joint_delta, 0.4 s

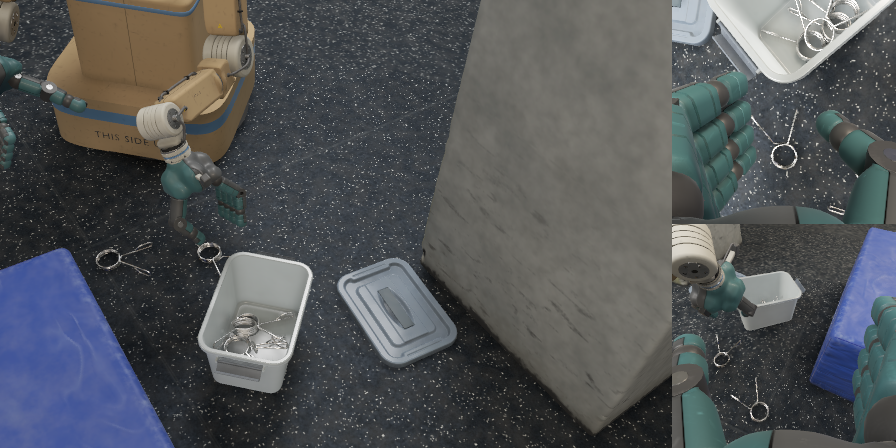R joints 42 13 109 60 -73 44, 660 6 456, 37 83 -41, 92 -39 5, 156, tips 0 -96 181, 43 93 184, 14 93 184, -14 93 184, -43 93 184. L joints 41 14 90 -16 -96 145, 637 351 223, 16 44 -88, 76 -63 -17, 65, tips 0 47 180, 43 -44 183, 14 -44 183, -14 -44 183, -43 -44 183. Torso joints 20. Camera 1731 714 1454, -68 -6 -73, -16 98 8

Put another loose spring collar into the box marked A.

R500500499500500500500 L487382377314552577501t500500500i500500500m500500500r500500500l500500500
